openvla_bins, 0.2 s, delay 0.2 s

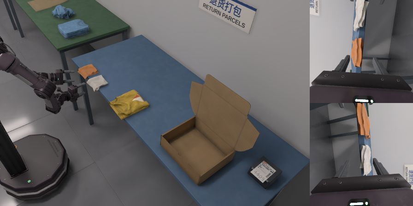R -513 -103 1859, 59 -39 71, 19 -78 -59, 70. L -620 -203 1955, 89 -12 43, -19 78 60, 70. Base. Camera 2042, 4 -71 -70

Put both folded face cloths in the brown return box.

135 124 131 130 138 131 140 136 125 130 133 125 119 133 128 128 128
